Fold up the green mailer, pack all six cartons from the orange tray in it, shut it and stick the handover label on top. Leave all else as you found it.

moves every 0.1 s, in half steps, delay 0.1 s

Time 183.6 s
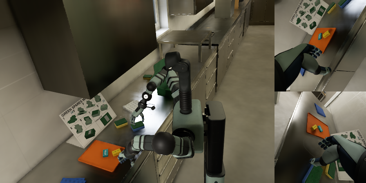C529 R470740562500600500410500456055t513506605i517573605m503573605r490574602e533676625 L456740471500600500572500431055t513494604i518427605m503427605r489426602e509652407

L463506585494520508500t500491500i500504500m500502500r500504500
L462508587496520507500t500498500m500502500r500501500
L465512584496520507500t500496500r500501500
L466514578496520509500t500502500m500502500
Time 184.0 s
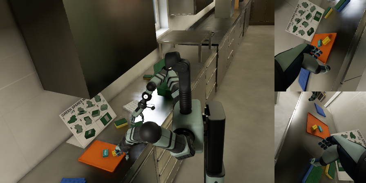C529 R470740563500600500410500456055t513506605i517573605m503573605r490574602e533676625 L447741488495600496562500421046t513488604i518430605m503429605r489430602e495649424

L466518578498522509500
L464522579498520507500m500501500
L462528581496520507500
L464530580496520509500
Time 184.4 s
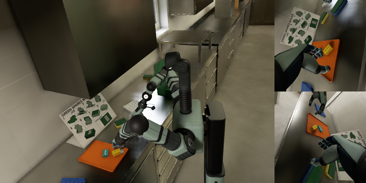C529 R470740562500600500410500456055t513506605i517573605m503573605r490574602e533676625 L439745506488599494549501413046t513490604i518431605m503431605r489431602e483651441

L467532576496520509500
L472528564498516507500
L482520540499510504500
L492508517501506502500
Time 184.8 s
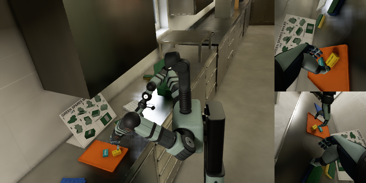C529 R470740563500600500410500456055t513506605i517573605m503573605r490574602e533676625 L431752523482598493536500407046t513490604i518431605m503431605r489431602e475659457

L499500504501502502500
hold
hold
hold
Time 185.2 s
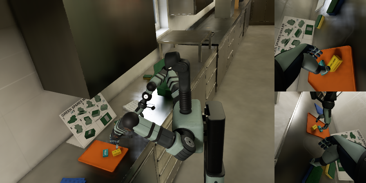C529 R470740562500600500410500456055t513506605i517573605m503573605r490574602e533676625 L429753525480598493533500406046t513490604i518431605m503431605r489431602e474660459

L501500498
hold
L501500496
L500500494
hold
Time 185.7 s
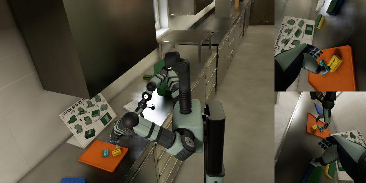C529 R470740563500600500410500456055t513506605i517573605m503573605r490574602e533676625 L429754525480598493533500406046t513490604i518431605m503431605r489431602e474660459

hold
hold
L502524491500492500500
L500550485500484500500
L501558489
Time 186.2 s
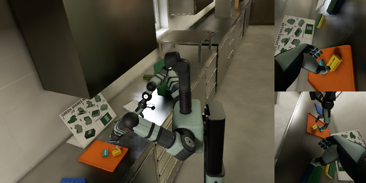C529 R470740563500600500410500456055t513506605i517573605m503573605r490574602e533676625 L429756524481598493536500407046t513490604i518431605m503431605r489431602e473661459

L501556496
L501538498
L503522497
L503508497
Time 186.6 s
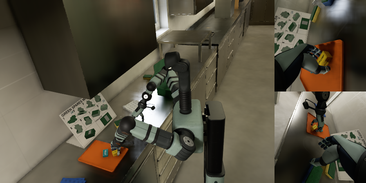C529 R470740563500600500410500456055t513506605i517573605m503573605r490574602e533676625 L429768523481598492540500408046t513490604i518431605m503431605r489431602e469668462

L503506497
hold
Lt500498500i500502500m500502500r500502500
Lt500495500i500505500m500505500r500505500
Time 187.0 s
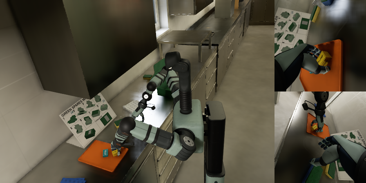C529 R470740562500600500410500456055t513506605i517573605m503573605r490574602e533676625 L429768524481598493540501408046t513490604i517432605m503431605r489431602e469669462

Lt500491500i500508500m500509500r500509500
Lt500489500i501511500m500511500r500511500
Lt500489500i501512500m500511500r500511500
Lt500490500i501512500m500505500r500506500
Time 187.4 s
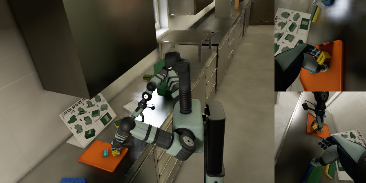C529 R470740563500600500410500456055t513506605i517573605m503573605r490574602e533676625 L429768524480598493540501408033t513483604i517436605m503439605r489439602e469669462

Lt500501500i500503500m500501499
Lt500494498m500502498r500502499
Lt501488496i500504498m500504498r500503499
Lt501483495i500507498m500505499
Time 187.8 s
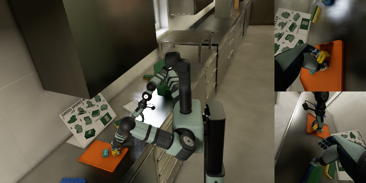C529 R470740563500600500410500456055t513506605i517573605m503573605r490574602e533676625 L429768524481598493540501408026t513480605i518441606m503443605r489444603e469669462

Lt500485496m500505499
Lt499485496i500510498m501507498r501503499
hold
hold
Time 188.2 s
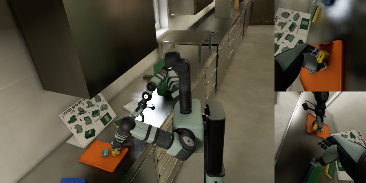C529 R470740563500600500410500456055t513506605i517573605m503573605r490574602e533676625 L429768524481598493540501408023t514477604i518440605m503443605r489444602e469669462

L502486493m500507498e503494495
L502464493e512478490
L501430498t498487496i500506498m500506498r500502499e525458487
L506410492500498500500t498489497i500505499m500504499e533446478
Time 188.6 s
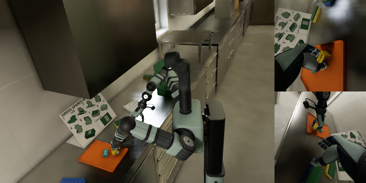C529 R470740562500600500410500456055t513506605i517573605m503573605r490574602e533676625 L429765523481598492540500408023t514478604i518442605m503443605r490445602e470666461

L519422464501492498500r500501500e536448457
R498498494t500501500i500499500m500499500r500498500 L534446435503486495500e534458437
R468498476504504501500t500505500i500497500 L538464421504484493500e534466428
R436500456507508502500t500501500i500499500r500499500 L540468418506482492500t499488497m500505498r500502499
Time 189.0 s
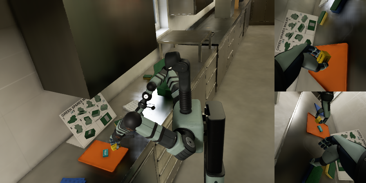C529 R470740562500600500410500456054t513506605i517573605m503573605r490573602e533676625 L433749516483598492545500411024t513478604i518442605m503443605r489444602e478655451

R420504445507510502500 L539474417506482492500t499489497
R420506445507512502500 L538476421504484493500
R423508449507512504500 L541478422504484493500
R426510450507510504500 L543480422504482491500i499504499
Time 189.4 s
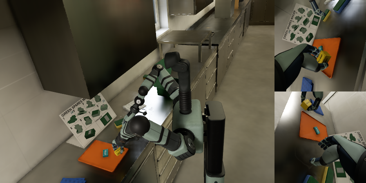C529 R453741552499600506407501463052t513508605i517572605m503572605r490572602e514666611 L441743499490599495556502417024t513479604i518442605m503443605r489444602e487649435

R423512449507510504500 L544486419504482491500r500501500
R423516449507510502500e430510420 L540490420504484493500t499488497i500505499
R423520449507510502500 L540494420504484493500m501504499
R424520451507510504500 L538498427504484493500t499487497m501505499r501502500
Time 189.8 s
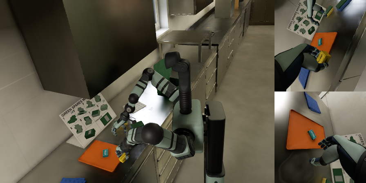C529 R436744541498599512405501470052t513507605i517572605m503572605r490572602e497664592 L451740481496600498567501426024t513478604i517442605m503443605r489444602e500649417

R423524453507510504500 L526498458503490495500t500485496i500506499
R425528452507510504500 Lt500487497i499505499
R426528458507510504500 Lt500489497r500503499
R434526464505508503500
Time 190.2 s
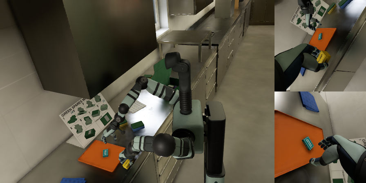C529 R419749530497598517402501478052t513507605i517572605m503572605r490572602e486670572 L456740471500600500572500431023t513478604i518442605m504443606r490444603e509652407

R460518474503506503500 Li500505499
R484508486 L504498501t499489497
R498500499
hold
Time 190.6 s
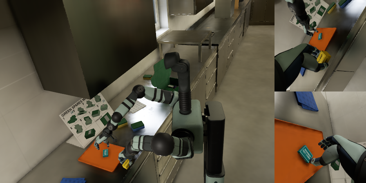C529 R408754524497598521402501483052t513507605i517572605m503572605r490572602e481676559 L455740471500600500572500431024t513478604i517442605m504443606r489444602e508652407

hold
hold
hold
hold
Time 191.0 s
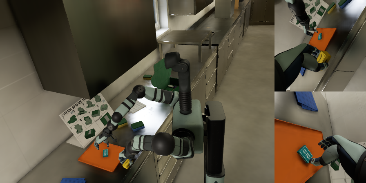C529 R408754524497598520402500482052t513507605i517572605m503572605r490572602e481676559 L456740472500600500572500431024t513479604i517442605m504443606r489444602e508652407

L505496503
R501496504 L505496505
L504498505
R503498503
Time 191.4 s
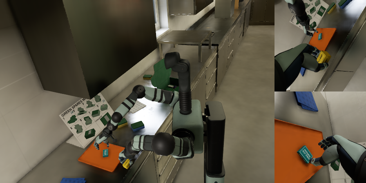C529 R408753524497598521402500482052t513507605i517572605m503572605r490572602e481676559 L456740472500600500572500431024t513479604i517442605m504443606r489444602e509652408

hold
hold
R508526508500506500500
R514552513500512500500
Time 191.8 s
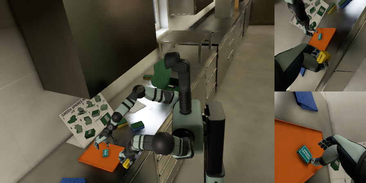C529 R408754524496598520401500483052t513507605i517572605m503572605r490572602e481677560 L456740472500600500572500431024t513479604i517442605m504443606r489444602e508652408

R513562509500510500500
R507556504
R502540501e489534499
R502522501
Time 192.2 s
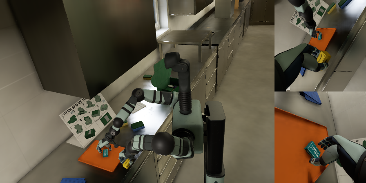C529 R410767526498598521401500489052t513507605i517572605m503572605r490572602e478684559 L456740472500600500572500431024t513479604i517442605m504443606r489444602e508652408

R502510501
hold
hold
R502500501t500501500i501498500m500498500r500498500
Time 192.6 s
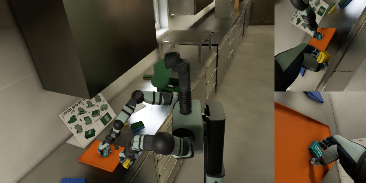C529 R410769526498598521401500489052t513507605i517572605m503572605r490572602e478685559 L456740472500600500572500431024t513479604i517442605m504443606r489444602e508652408

Rt500504500i501494500m500495500r500495500
Rt500508500i501491500m500492500r500491500
Rt500511500i500488500m500490500r500489500
Rt500511500i500488500m500489500r500489500
Rt500510500i500489500m500490500r500495500
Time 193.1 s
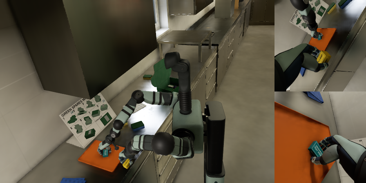C529 R409769526497598521401500489039t513514605i518565605m503565605r490564602e478685559 L456740472500600500572500431024t513479604i517442605m504443606r489444602e508652408

Rt500503499i500499500m500501500r500499500
Rt500511497i500497499m500501499r500499500
Rt501518495i500494498m501499498r500498499
Rt501516496m501497499
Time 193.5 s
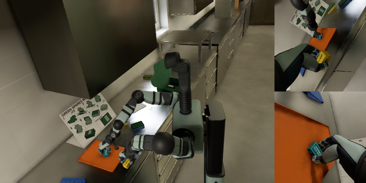C529 R410769526498598521401500489033t513516605i518561606m503562605r490560602e478685559 L456740472500600500572500431024t513479604i517442605m504443606r489444602e508652408

Rt500517496i500490498m500493499
Ri500489498
Rm500494499r500498500
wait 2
R503482503
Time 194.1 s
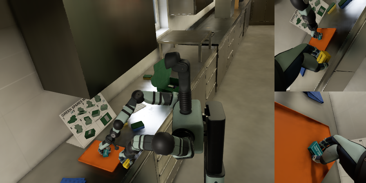C529 R410769526498598521401500489031t514518604i518561605m503561605r490560602e478685559 L456740472500600500572500431024t513479604i517442605m504443606r489444602e508652408

R503458503
R502428501t500514497i500492498m500495498
R510412506500498500500t499511498i500493499m500496499
R537424523498494499500
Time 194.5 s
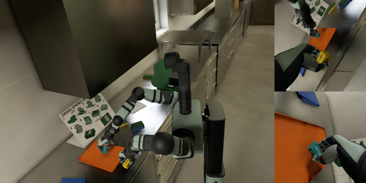C529 R410758526498598521401500488031t513518604i518561605m503561605r490560602e480680560 L456740472500600500572500431024t513479604i517442605m504443606r489444602e508652408

R566452544493490498500
R579466553491488498500t500513498
R581470554491488498500t500515497i499492499e542472598
R581474552493488496500t501517496i499491498m500495498
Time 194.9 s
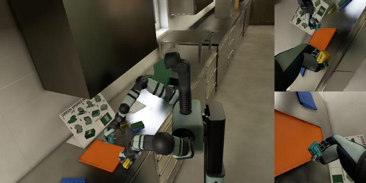C529 R423747534497599516402500481031t513517605i518561605m503561605r490560602e487668575 L456740472500600500572500431024t513479604i517442605m504443606r489444602e508652408

R578476551493488496500t501517496i499490498
R580480548493486498500
R578482551493486498500r500498499
R581484552493488496500
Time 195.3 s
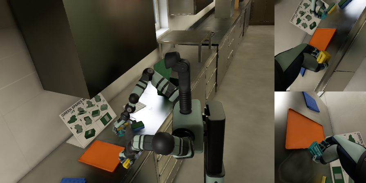C529 R440742545497599510404500471031t513517605i517561606m503561605r490560602e499664595 L456740472500600500572500431024t513479604i517442605m504443606r489444602e508652408

R578488551493488496500
R577492551493488498500
R578494551493488498500e586544580
R578494551493488496500
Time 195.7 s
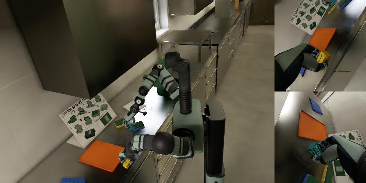C529 R458740556498600504407500462031t513517605i517561606m503561605r489560602e517667613 L456740472500600500572500431024t513479604i517442605m504443606r489444602e508652408

R573496546493488496500
R545500527
R515500508
Rt500514497i500492498m500496499r500499500
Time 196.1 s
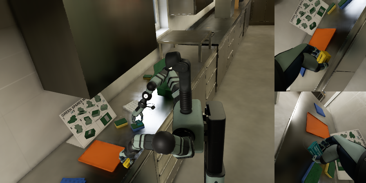C529 R470740564499600500410499456031t513517605i517561606m503561605r489560602e534678626 L456739473500600500572500431024t513479604i517442605m504443606r489444602e508652408

Rt499512497i500493498
hold
R504498499500498500500
Ri500494499 B500498499
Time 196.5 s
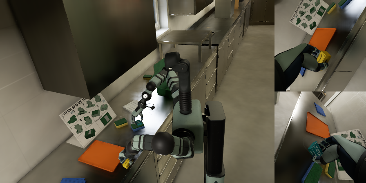C529 R470740564500600500410500456031t512517604i517561605m503561605r489560602e534678626 L456740472500600500572500431024t513479604i517442605m504443606r489444602e508652408

B499494497
B498489495
B497483492
B496476489
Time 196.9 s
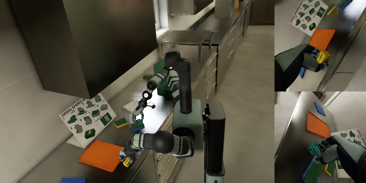C529 R471740567500600501410501456031t512517604i517561605m503561605r489560602e536678629 L456740476500600500571500430024t513479604i517442605m504443606r489444602e508652411

B494470487
B493465484
R505500505 B493461481
B492455479
